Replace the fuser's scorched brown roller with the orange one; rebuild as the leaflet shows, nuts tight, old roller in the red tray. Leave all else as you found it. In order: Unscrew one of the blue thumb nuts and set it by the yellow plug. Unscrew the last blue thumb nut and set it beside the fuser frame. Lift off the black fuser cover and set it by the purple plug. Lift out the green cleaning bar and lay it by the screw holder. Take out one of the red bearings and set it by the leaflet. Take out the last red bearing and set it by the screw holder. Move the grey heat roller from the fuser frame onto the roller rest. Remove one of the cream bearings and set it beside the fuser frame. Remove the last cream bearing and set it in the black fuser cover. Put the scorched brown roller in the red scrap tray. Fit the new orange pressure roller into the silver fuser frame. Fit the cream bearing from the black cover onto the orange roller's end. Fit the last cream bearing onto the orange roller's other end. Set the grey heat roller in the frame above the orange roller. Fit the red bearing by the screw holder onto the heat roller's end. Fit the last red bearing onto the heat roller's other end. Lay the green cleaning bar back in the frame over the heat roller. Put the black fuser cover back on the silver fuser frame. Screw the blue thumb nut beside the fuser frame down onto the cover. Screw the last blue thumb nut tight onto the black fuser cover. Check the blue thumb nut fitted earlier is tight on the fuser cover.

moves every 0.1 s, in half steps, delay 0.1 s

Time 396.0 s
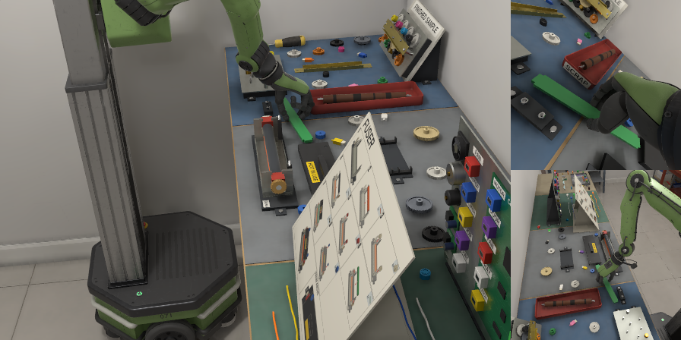C532 R513705642500600500596500527024t515527624i524566625m507566625r490541557e477594598

R500450500e494456494
R500442500e490454490
R500444500e492456493
R499452498499500503500e496456497
R499452498e499458498
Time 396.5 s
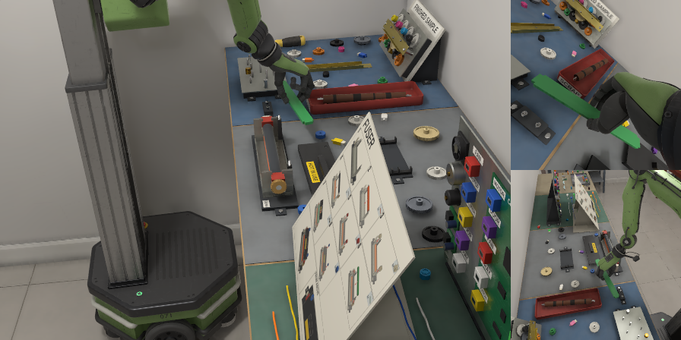C532 R513691642501600500596499527024t515527624i524566625m507566625r490542556e476582597

R499452498e499456498
R499452498e500456500
R497454499e501456502
R499452498e501456502
R499454498e500456500
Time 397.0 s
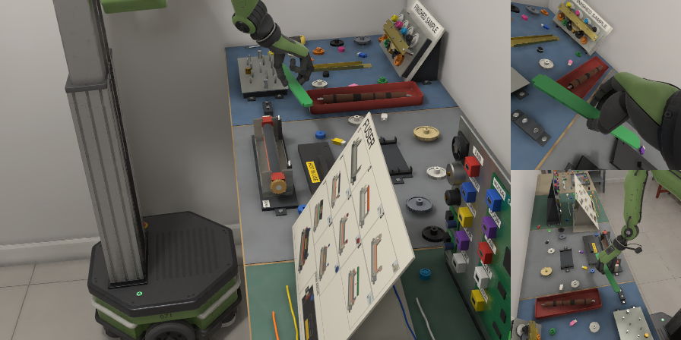C532 R513679642501600500596499527024t515527624i524566625m507566625r490542556e476569597

R499450498e499456498
R499452498e499456498
R499450498e499456498
R499452498e501456502
R499450498e500456500
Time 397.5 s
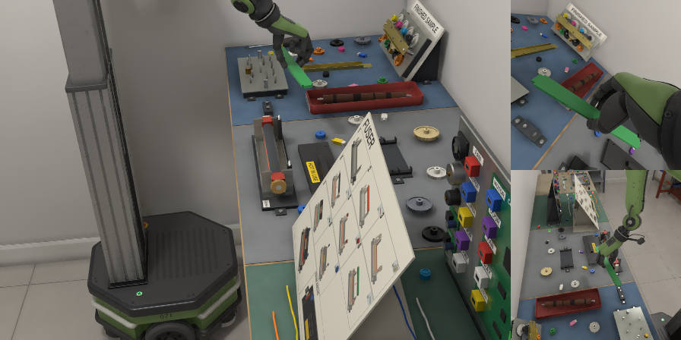C532 R513667642501600500596499527024t515527624i524566625m507566625r490542556e476557597

R499454498e501456502
R499452498e501456502
R499452498e500454500
R500454500e502456504
R498462501e509456509
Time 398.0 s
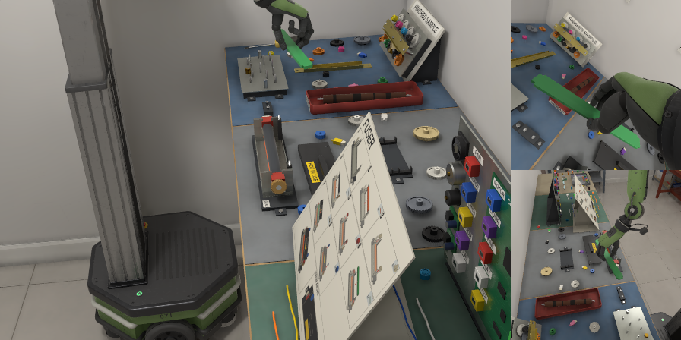C532 R513654642501600500596499527024t515527624i524566625m507566625r490542556e476545597

R498474501e508466507
R500484500e504482503
hold
hold
hold
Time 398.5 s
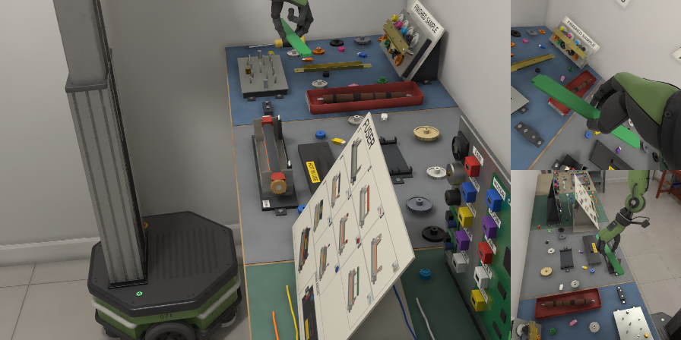C532 R513648642500600500596501527024t515527624i524566625m507566625r490542556e477537598

hold
R493514479499502498500
R486532453500504496500
R480546429500506496500
R479554418499508494500
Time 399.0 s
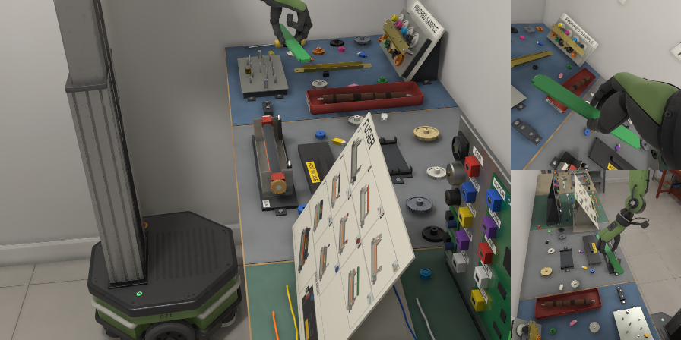C532 R512651637501600499597499525024t515527624i524566625m507566625r490542556e471544590

R478556417494510494500
R478556421491512496500
R479556423492512498500
R480556422493512499500
R480556417496510505500
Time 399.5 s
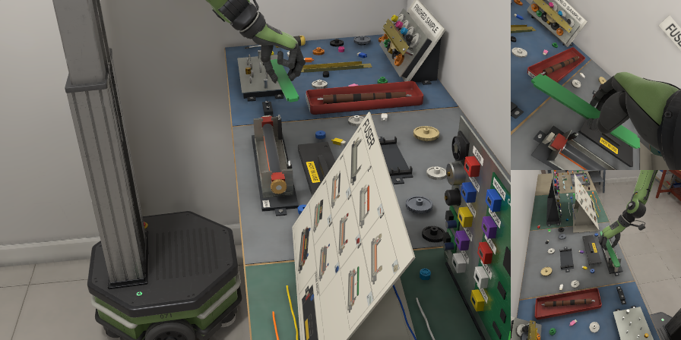C532 R506667615505600495599496516024t515527624i524566625m507566625r490542556e446567573

R482554416498508508500
R484550420503506510500
R481542426507504512500
R483530439508500507500
R486522453507498501500
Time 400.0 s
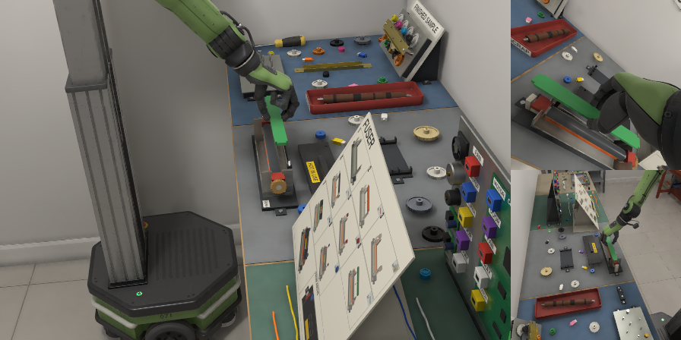C532 R500681593497600496600503509024t515527624i524566625m507566625r490542556e438574571

R489516467505500497500
R493510479502502495500
R497506490500502496500
hold
hold
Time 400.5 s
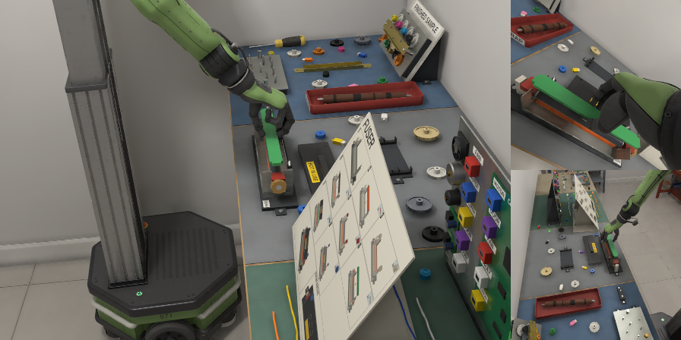C532 R498685584499600500600501509024t515527624i524566625m507566625r490542556e430579571

hold
hold
R501498502
R502498504
hold
hold
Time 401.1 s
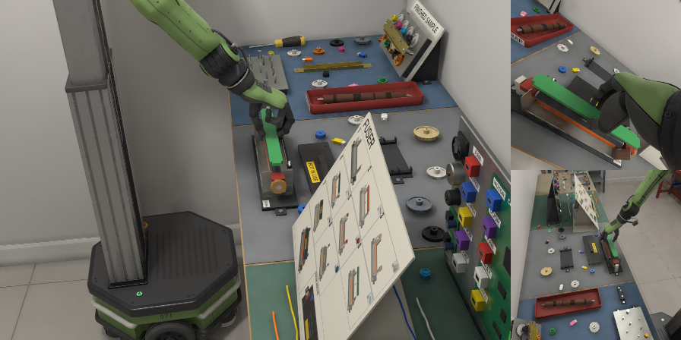C532 R498685584500600500600500509024t515527624i524566625m507566625r490542556e430579571

hold
R500504500
R500514500e500516500
R500524500e500526500
R501524502e500526500
R501512502
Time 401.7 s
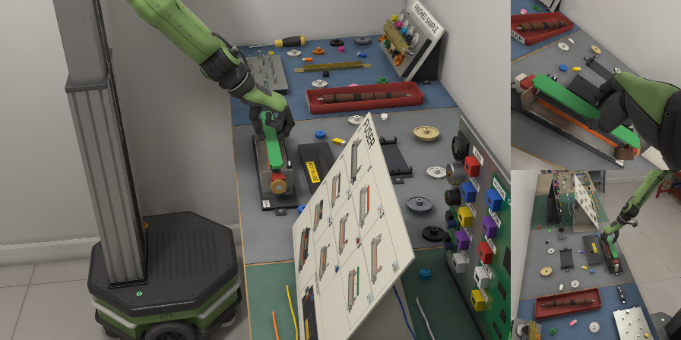C532 R498688584500600500600500509024t515527624i524566625m507566625r490542556e430582571

hold
hold
hold
hold
R500502500
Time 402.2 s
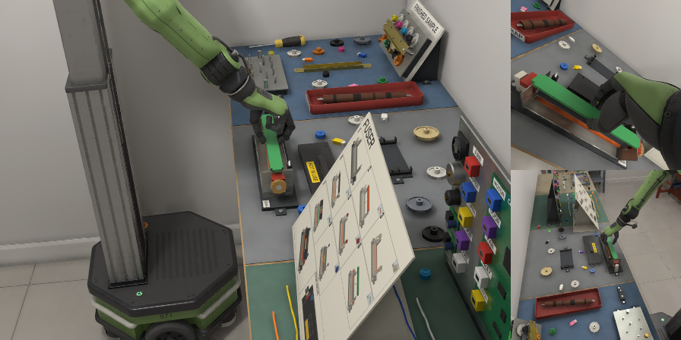C532 R498689585500600500600500509024t515527624i524566625m507566625r490542556e430584571

R500506500
R500510500
R500510500
hold
hold
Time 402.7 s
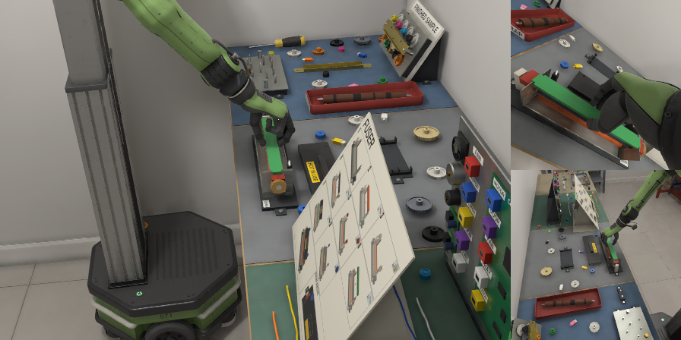C532 R498691585500600500600500509024t515527624i524566625m507566625r490542556e430586571

Ri500498500r500501500
R500500500
hold
Rt500505499i500498499m499497499
Rt500501500i500499500m500499500r500499500
Rt500499500i500501500m500501500
Rt500497500i500503500m501503500
Rt500496500i500504500m500504500
Rt500496500i500505500m500505500r500500502
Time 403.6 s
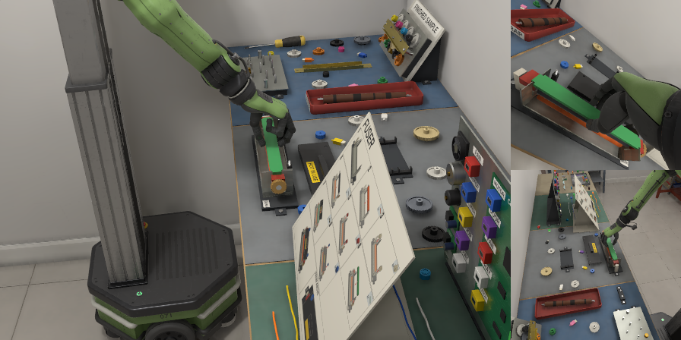C532 R498691585499600500600501509027t515525624i524568625m507567625r490542556e431586571

Rr500499505
Rm500503500r500499505
Rr500499506
Rr500499505
R509494500r500499504
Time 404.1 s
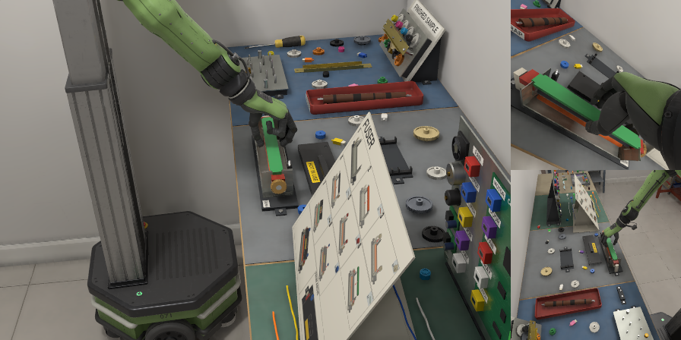C532 R498691585499600500600501509036t515521624i524572625m507573625r490541561e431586571

R527480499502498499500
R547466490t500501500r500500501
R565454474t500506499i499498500m499498500
R577444465t501510498i499496499m499496499r500500497
R581436465t500502500i500498500m500498500r500500501
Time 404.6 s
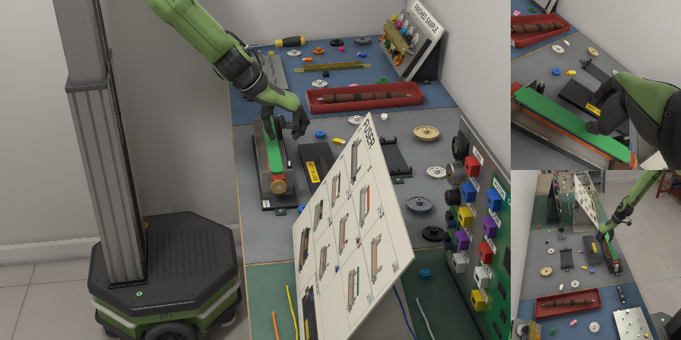C532 R507685582500600500599500510035t515522624i524572625m507573625r490540565e439579571

R579436469t500499500r500500501
R571440475500502500500t500502500i500498500m500498500r500500501
R552454483t500499500i500501500m500500501r500500501
R525478491t500503500i500498500m500498500r500500499
R504494498499500498500t500498500i500501500m500500501r500500501
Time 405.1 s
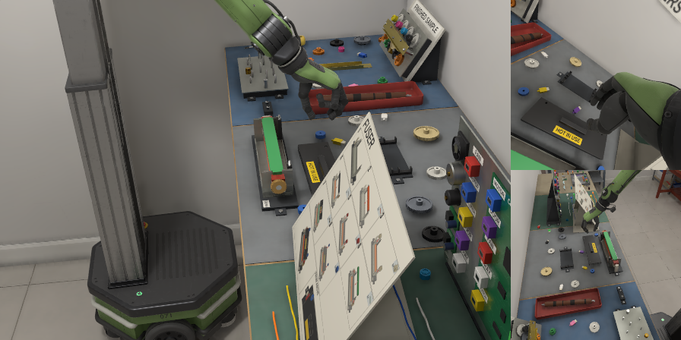C532 R527669574499600501600501510027t515527624i524569625m506569625r490540566e455567577

R497500499t500503500i500498500m500498499r500500499
Rt500498501i500499500m500499500r500500501
hold
hold
hold
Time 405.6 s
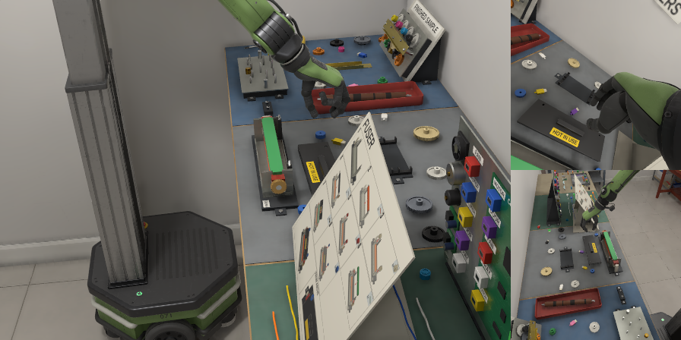C532 R527668574500600500600500510027t515526624i524568625m506568625r490540566e455567577

R499500503
hold
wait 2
R500502500
R500512500e500512500
R500526500e501526502
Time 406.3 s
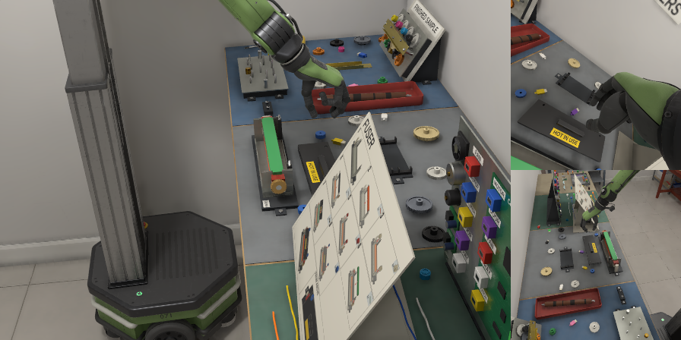C532 R527669574500600500600500510028t515526625i524568625m506568625r490540566e455567577

R500540500e503538501
R502552499e504542503
R502558499e505544502
R503554501e504544503
R503550501e503542501
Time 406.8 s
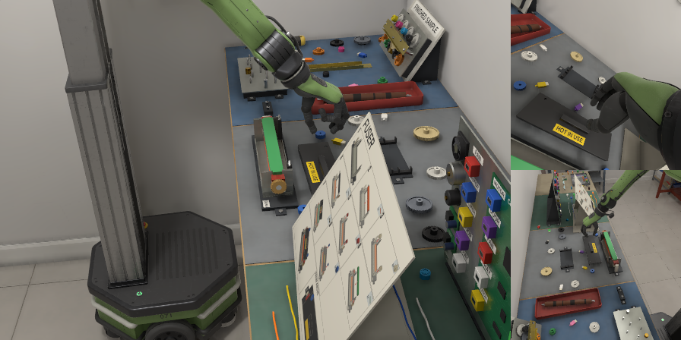C532 R527680574499600499600501509028t515526625i524568625m506568625r490540566e455577577

R504548500e500544500
R504550500e500544500
R504550500e501544502
R504548500e500544500
R504540500e497544499
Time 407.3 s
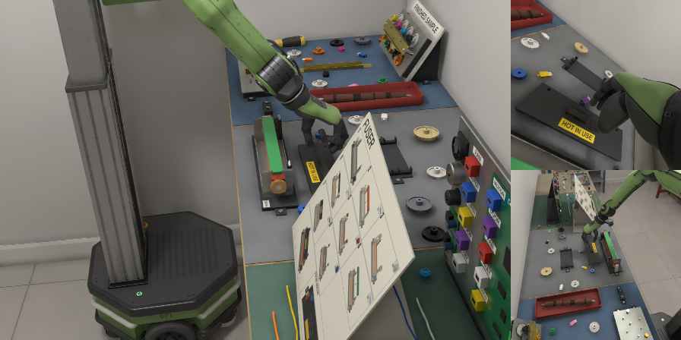C532 R527692574499600499600501509028t515526625i524568625m506568625r490540566e456590577

R504526498e497534499
hold
hold
hold
hold
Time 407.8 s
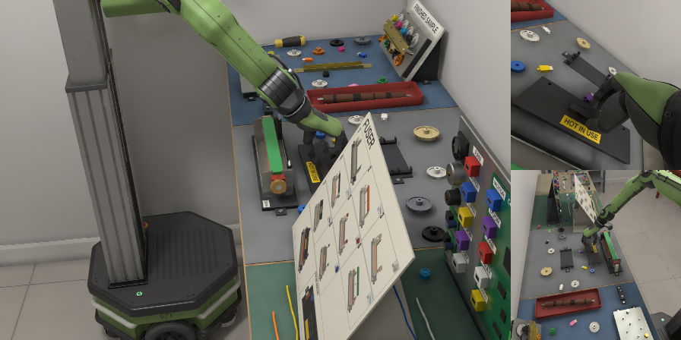C532 R528698574500600500600500510028t515526625i524568625m506568625r490540566e455596577

hold
R500504500
R499512503e500512500
R499524503e500522500
R500528500e500528500
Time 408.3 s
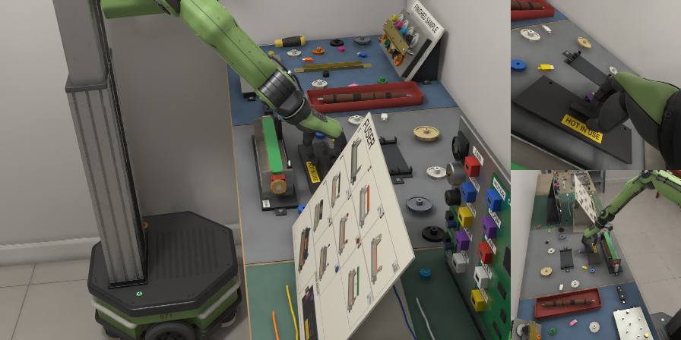C532 R527700574500600500600500510028t515526625i524568625m506568625r490540566e455598577

R502522499e501522502
Re501508502
hold
hold
hold
R499500503
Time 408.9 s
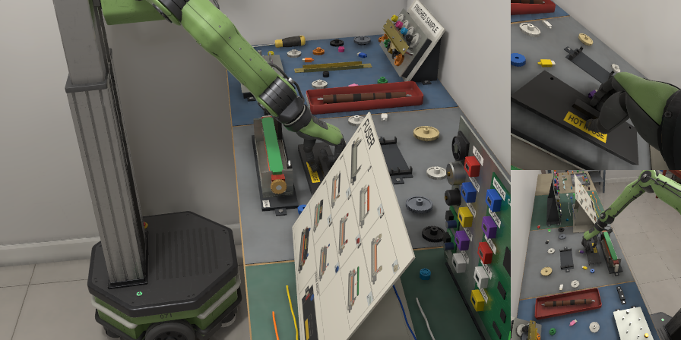C532 R528703574500600500600500510028t515525625i524568625m506568625r490540566e455602577

R497498504502498499500t500505500i500497500m500496500
R497498504t500512500i500489500m500488500
Ri500489500m500489500
Rt500505499i500498500m500498499r500500499
Rt501509497i499498499m500497498r500500497
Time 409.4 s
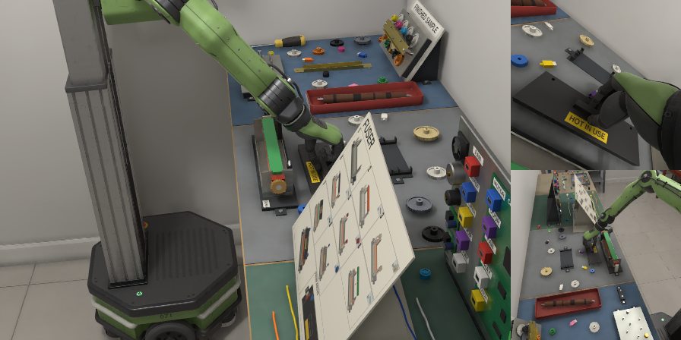C532 R527703574501600501599499511011t515533625i524560626m506559626r490540566e454602577

Rt501515494i499496497m499495496
Ri499494498m499493497r500500497
Rt501513496i499493498m499492497r500500497
Rr500500497
Rt501513496r500500497
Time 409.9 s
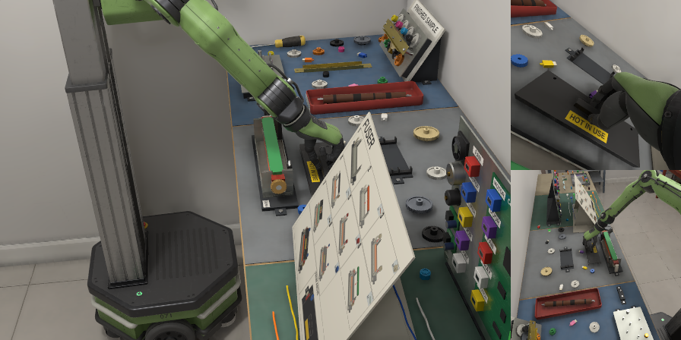C532 R527703575500600501599499511009t515536624i524560625m506560625r490540562e454602577

Rr500500497
hold
R500492500r500501497e501492502
R500482500e501480502
R498470501e500468500
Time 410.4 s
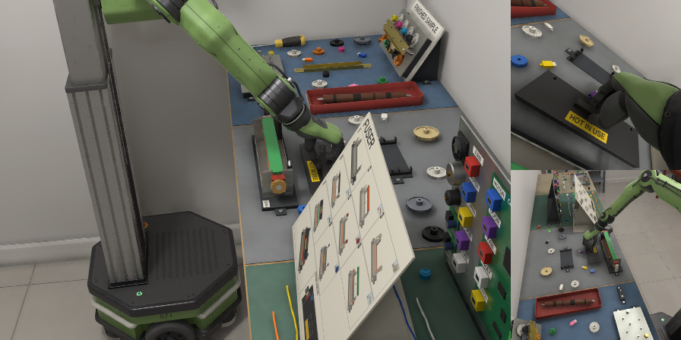C532 R527702574500600501599499510009t515535624i523560625m506560625r490541558e454602577

R499458503r500501499e500462500
R499448503e497456499
R498442501e497456499
R497446499t500514495r499501499e497456499
R496448502e500456500
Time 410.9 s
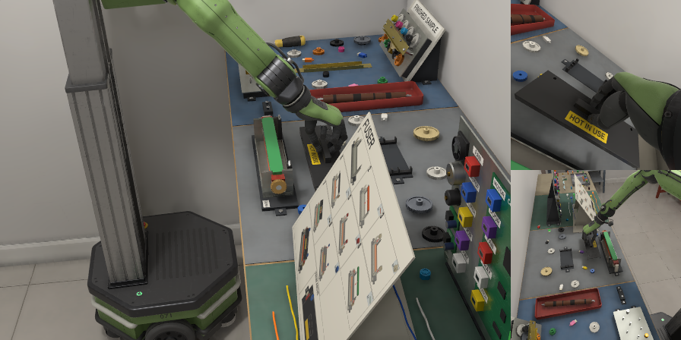C532 R528690574501600502599499511009t515535624i523560625m506560625r490542556e454591577

R496450502e500456500
R496448502e500456500
R495450503e500456500
R494450501e500456500
R496450500e500456500
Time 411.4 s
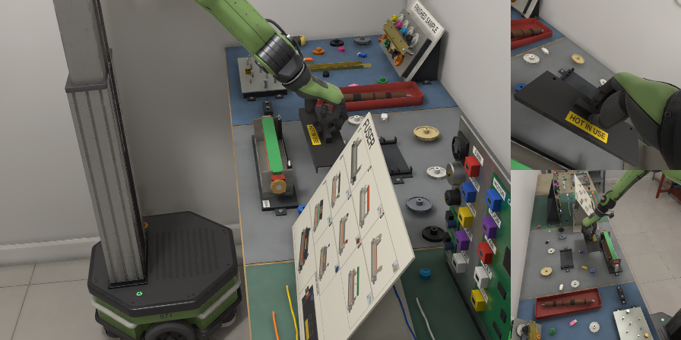C532 R528678575501600502599499511009t515536624i523560625m506560625r489543555e454578576

R496450502e500456500
R496450502e500456500
R496448502e500456500
R496452502e500456500
R496462502e503456501
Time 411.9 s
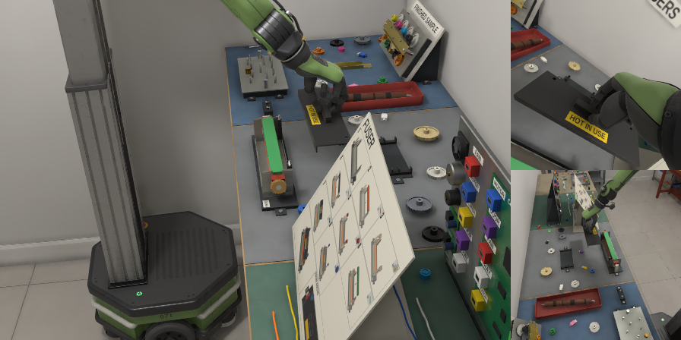C532 R528665574501600502599499511009t515536624i523560625m506560625r489543555e454566576

R496474502e503468501
R498488501e501486502
hold
hold
hold
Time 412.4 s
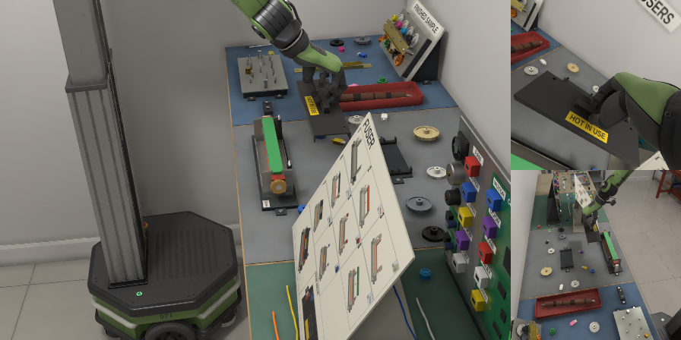C532 R527661574500600501599500510009t515536624i523560625m506560625r489543555e454559577

hold
R478516510502498499500
R455536518
R434552522
R425560525501500502500
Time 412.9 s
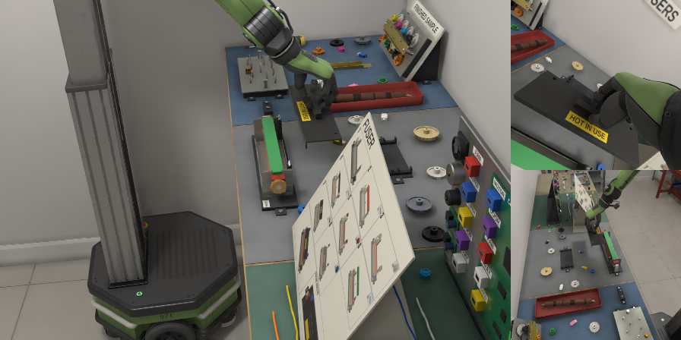C532 R521666577501600502599499511009t515536624i523560625m506560625r489543555e451562575

R424560528499500503500
R428554527497502504500
R442542522496502502500
R455532518
R468522513499500498500
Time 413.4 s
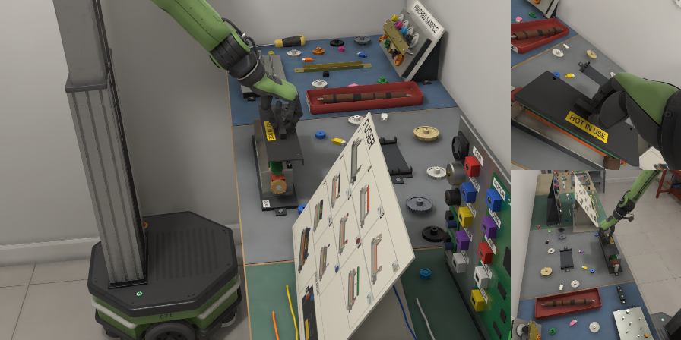C532 R503680583499600500599501510009t515536624i523560625m506560625r489543555e436574571

R479516507
R490508503
hold
hold
R502498504500502500500t500513495i499493497m500493497
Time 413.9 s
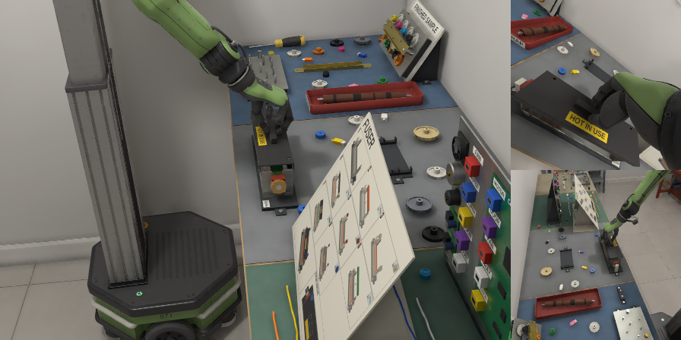C532 R499683584500600500599500510009t515536624i523560625m506560625r489543555e430578571

R503496505
hold
hold
hold
R500500500497504499500
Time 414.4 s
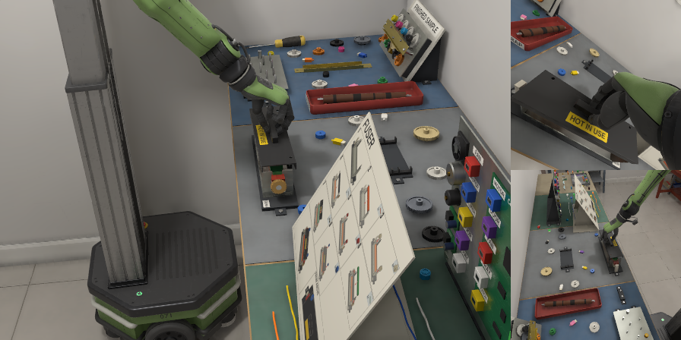C532 R499683585500600500600500509009t514535624i523559624m506560625r489543555e431578571

R500500500496506500500
R499498503496506500500
hold
hold
hold
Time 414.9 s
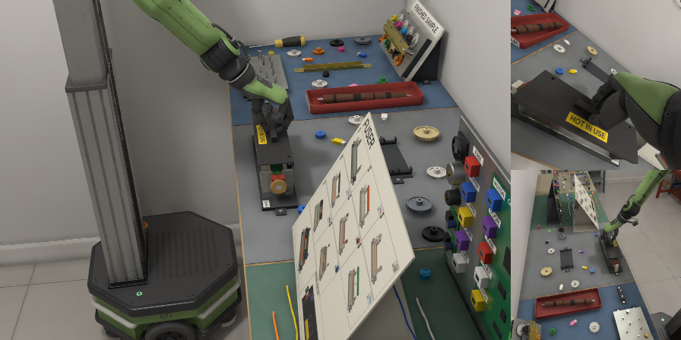C532 R499683585500600497600500506009t514535624i523559624m506560625r489543555e431578571

R500502500
R500510500e500512500
R500518500e500518500
R502514499e500516500
hold
Rt502514496
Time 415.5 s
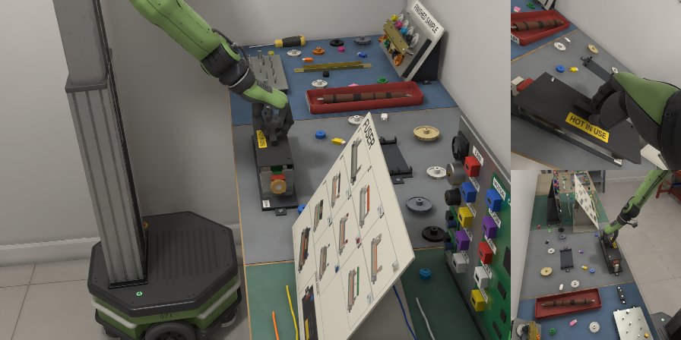C532 R499686585500600498600500506009t514535624i523559624m506559625r489543555e430581571

hold
hold
R499502503
R499508503e502508499
R500512500e500512500
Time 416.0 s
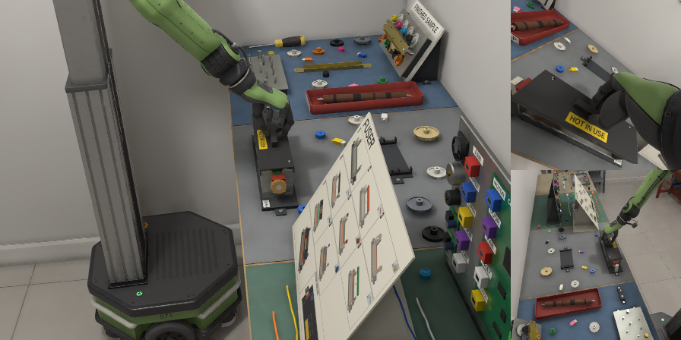C532 R499686585500600497600500506009t515535624i523559624m506560625r489543555e430581571

Re500510500
hold
hold
Rt501511497i499495499m500495498
R501500502t500504499i500498500m500498499
Rt500499500i500501500m500501500
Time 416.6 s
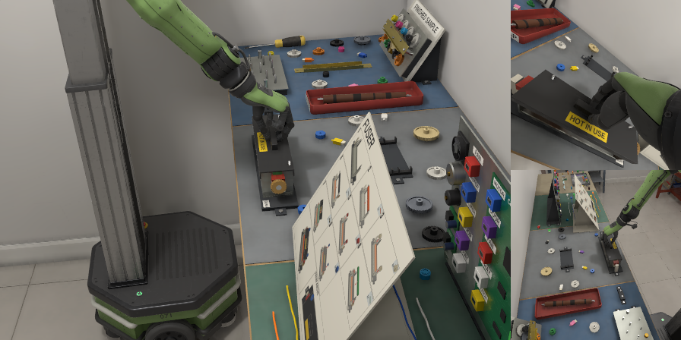C532 R499688585500600497600500506010t515535624i523560625m506560625r489543555e430583571

Rt500498500i500502500m500502500
Rt500497500i500503500m500503500
Rt500497500i500504500m500504500
Rt500497500i500502500m500503500
Rt500497500i500499500
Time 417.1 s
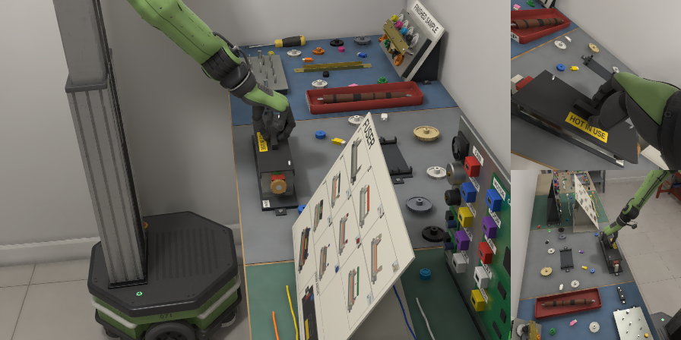C532 R499688585500600497600500506017t514532624i524563625m506564625r489543555e431583571

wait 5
Rt501500500
hold
R500500500
hold
hold
R500492500e498494501
R500480500e498482501
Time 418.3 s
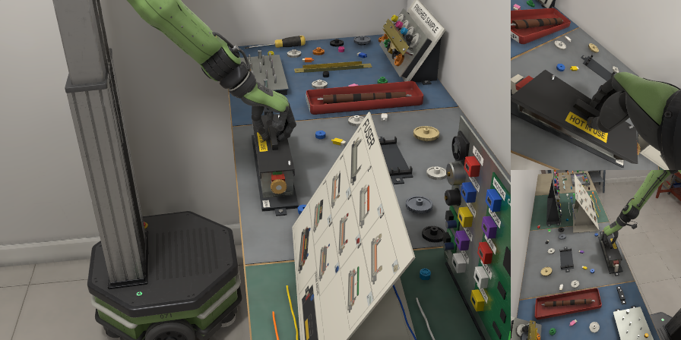C532 R499688585500600497600500506019t515530624i524562625m506565625r489543555e431583571

R498474501t500499500i500501500r500499504e498474501
R498480501i500502500r500499505e498480501
Ri500503500r500500506
Rt500499500m500501500r501499506
hold
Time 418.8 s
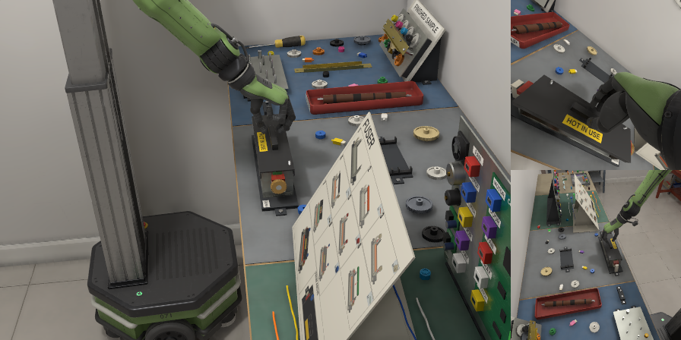C532 R499683585500600497600500506021t515529624i524564625m506565625r489542561e430578571

Rr501498504
Rr500499502
Rt500499500i500502501
Rt500492502i499511503m499492494
Rt500478503i497525503m499482479
Rt500466500i493533499m499480463
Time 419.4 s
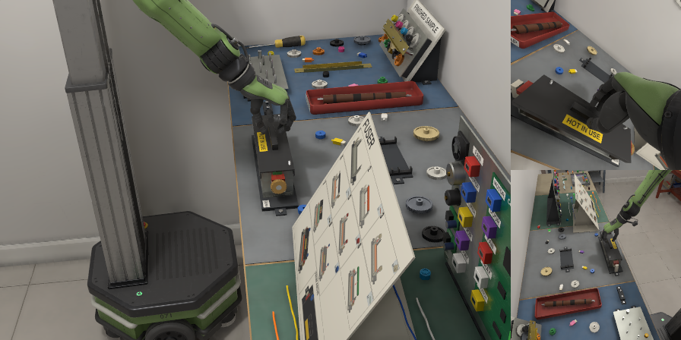C532 R499683585500600497600500506024t515527625i523568626m506564624r490540566e431578571

Rt500468497i493529496m499486462
Rm500495474
Rm501500486
Ri499502499m501500493
Rm501500496
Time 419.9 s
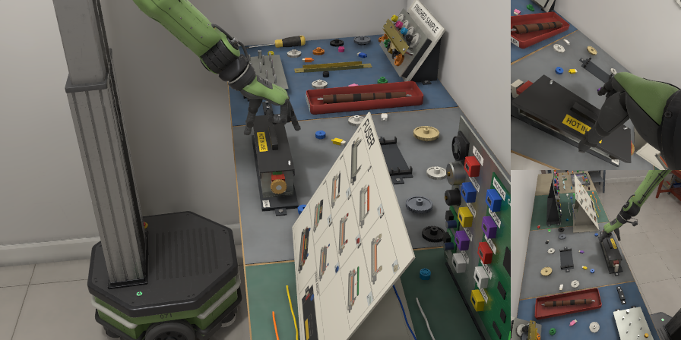C532 R499683585500600497600500506070t515489623i516605624m505544579r490540566e431578571

R508496489500498500500t500511501i499493501
R519488464501498502500t500515501i499488501
R532478442505496504500t500514501i499489500
R537470425508494502500t500511500i500493499
R535462417509494500500t500512500i500492499
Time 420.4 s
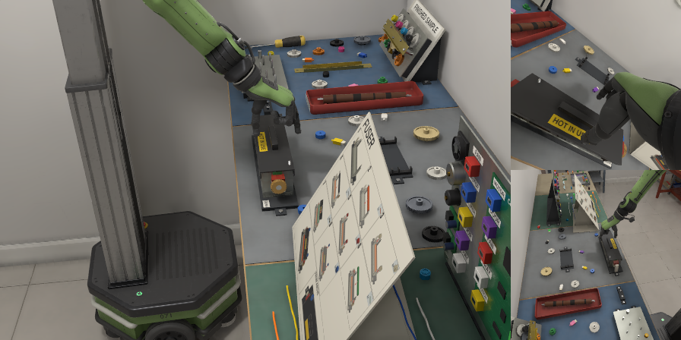C532 R503681578499600499600501508051t515502624i515592626m506544575r490540566e436574571

R528454417511496499500t500512500i500489500
R522444420509496500500t500511500i500488500
R518440424505496502500t500509500i500488500
R517438427503498501500t501501500i501497500m500500499
R515436431t500498500i500498500
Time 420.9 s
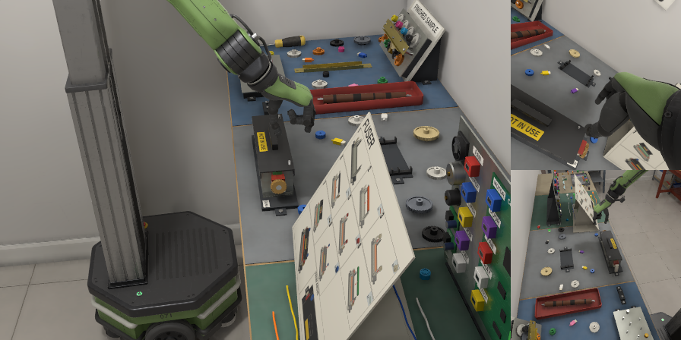C532 R510668556498600507599501512028t515518625i515577625m506544575r490540566e442570572

R512436434t500499500i500499500
R510444442496502500500t500506499i500492499
R508460457493504499500t500502500i500497500m500500501
R505482479t500504500i500496500
Rt500509499i501492499m500500498r500500498
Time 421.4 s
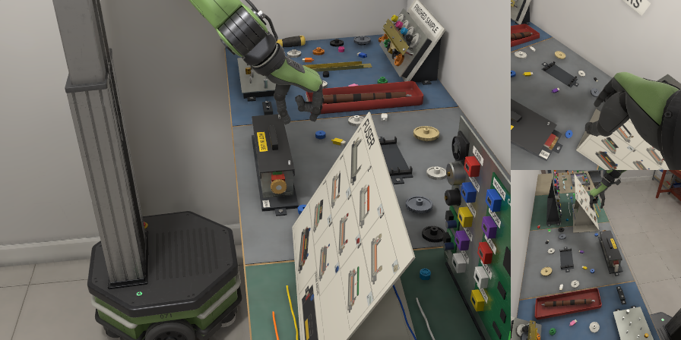C532 R513653539499600506599501511022t515520624i515571625m506544574r490540566e446566573

Rt500501500i500501500m499500500r500500501
Rt500499500m500500501r500500501
Rm500500501
R501508502e500508500
R501520502e500520500
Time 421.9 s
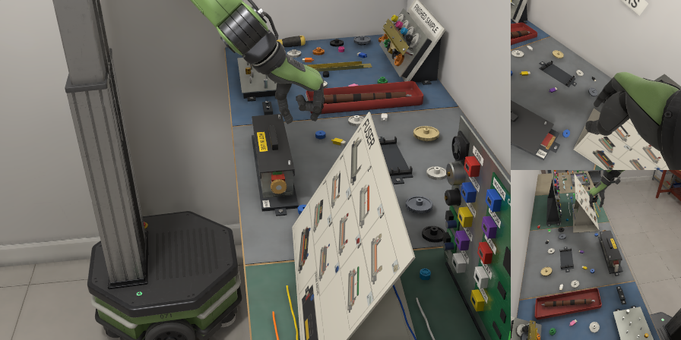C532 R514652539499600505599501511021t515522624i515572625m506543574r490540566e446566573

R500532500e500532500
R500540500e500540500
R500548500e500544500
R500552500e497546499
R502550499e497546499
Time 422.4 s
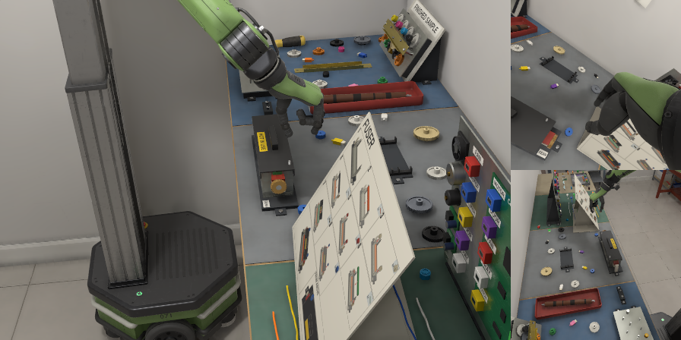C532 R514662539499600505599501511022t515521624i515572625m506544574r490540566e446575573

R502548499e500544500
R502544499e500544500
R502548499e500544500
R502546499e500544500
R502546499e500544500
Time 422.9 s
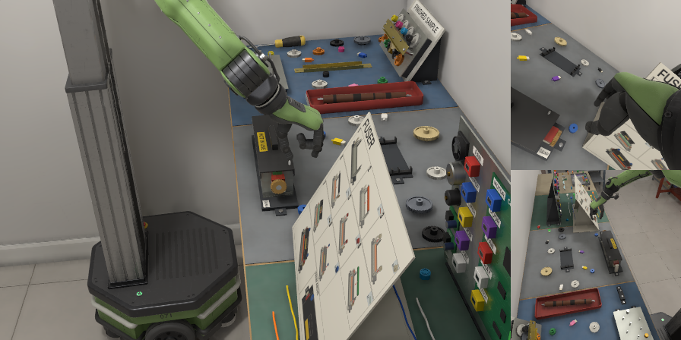C532 R514675539499600504599501510022t515521624i515572625m506544574r490540566e446588573

R501544497e500544500
R502546499e500544500
R502548499e500544500
R502546499e500544500
R502544499e500544500
